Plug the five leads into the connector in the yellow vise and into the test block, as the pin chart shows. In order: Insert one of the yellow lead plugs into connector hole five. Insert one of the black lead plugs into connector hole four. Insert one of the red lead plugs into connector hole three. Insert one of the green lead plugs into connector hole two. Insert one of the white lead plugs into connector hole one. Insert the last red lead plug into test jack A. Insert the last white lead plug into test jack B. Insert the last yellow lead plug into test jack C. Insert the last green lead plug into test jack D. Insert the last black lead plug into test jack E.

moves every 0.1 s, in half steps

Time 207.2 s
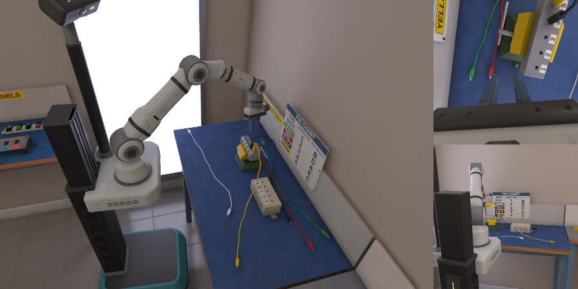C540 R554728549502598479415490448024e481631518

R515530523528518520500
R514530522529520519500
R513532520528520517500
R514536517527518516500
R512546518526518514500
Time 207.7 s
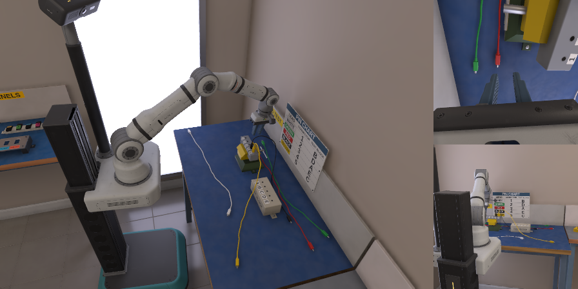C540 R559738555482598508409487462024e491642515

R511554517524516511500
R508556512514510507500
R503548505
R499528503
R500508500
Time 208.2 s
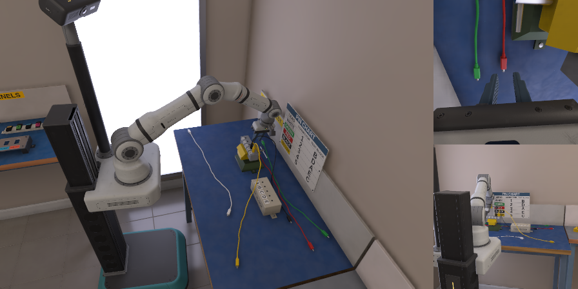C540 R561750557479596518407486466024e497651514

hold
hold
R499512498500498500500
R498524497500496500500
R498534494500496500500
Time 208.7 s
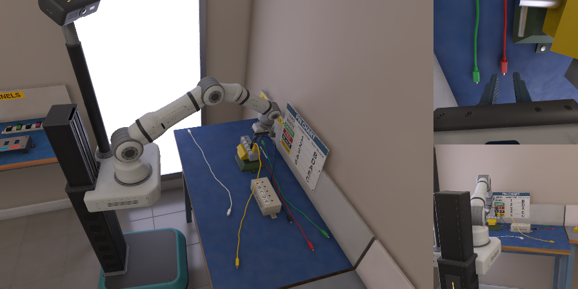C540 R560753557479596518408486465024e498652514

R498538494500496500500
R498534497500496500500
R500528500
R500520500
R500514500
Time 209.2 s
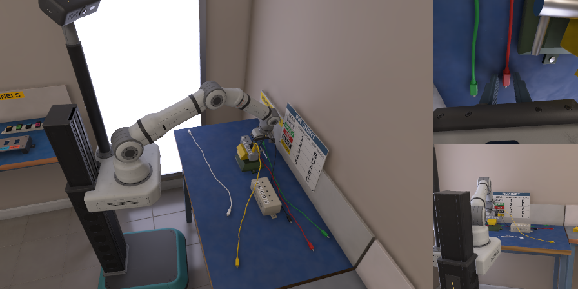C540 R560760556478596517408486463024e500657515

hold
R499506498
R499506498500500500476
hold
hold
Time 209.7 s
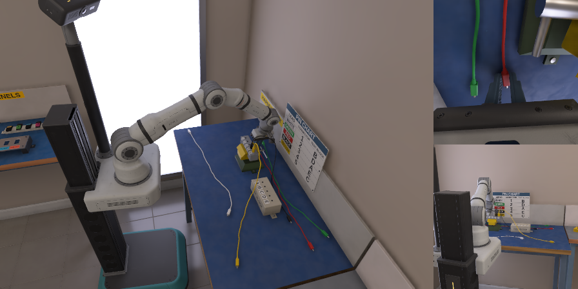C540 R561761556479596518408487462013e500657515

hold
hold
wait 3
R504490502
R511476502
R526464507
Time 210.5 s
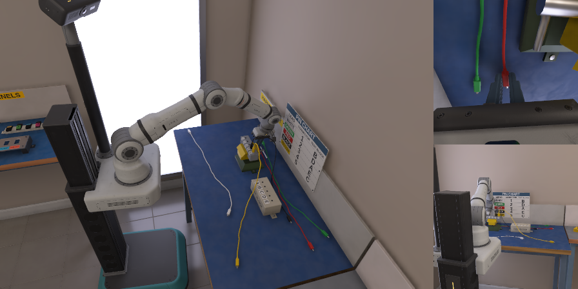C540 R562759556478596517408486462010e500657515

R537458509
R540454510
R532450508499500498500
R517446503491494494500
R500504500499500503500
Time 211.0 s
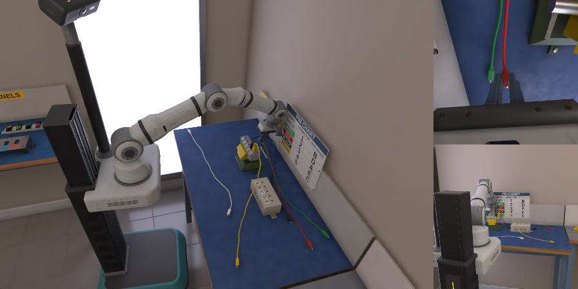C540 R568751558478596517408486462010e501660515

R497502499
hold
R502504499500500500500
hold
R499498498501500497500
R493486497500500488500
R489468498500500478500
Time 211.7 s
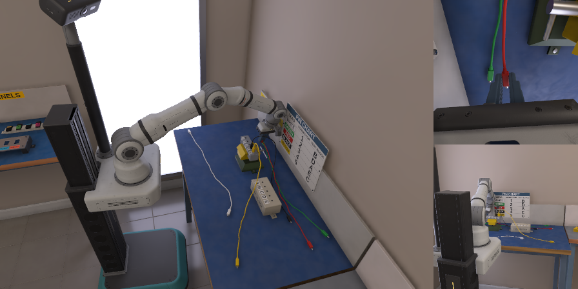C540 R568751557479596517408487462010e499656514

R487454499501498473500
R494450499498496472500
R502448499487494480500
R507446500476492485500
R512448500470488487500
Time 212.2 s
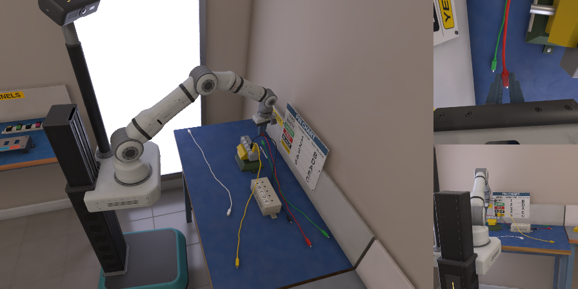C540 R566737557501600508409505458010e490640515

R515450497467486486500
R519452492467486483500
R518454488468486480500
R517456482468486480500
R510458475468488480500
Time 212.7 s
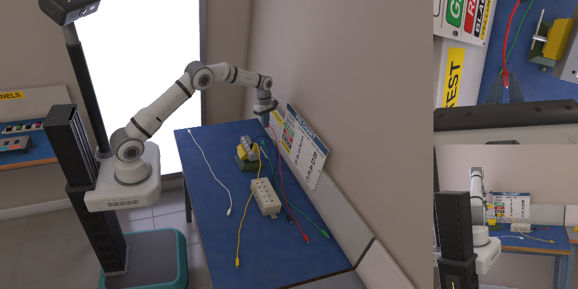C540 R571724554517596480416503446010e485638521

R501464468470486479500
R490468463470486479500
R479476461470486479500
R472482461471486478500
R467488462472486475500
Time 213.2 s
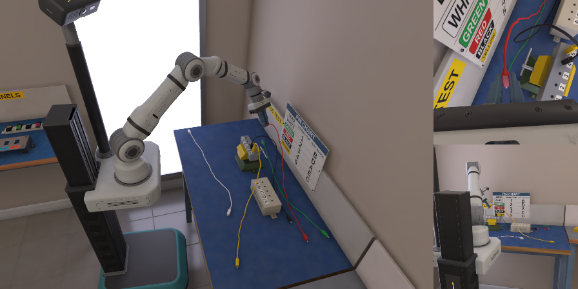C540 R567717545539582458424502435010e476628522

R466490463472486475500
R465494465472486475500
R462498468475486476500
R460500469475486473500
R460502469475486473500
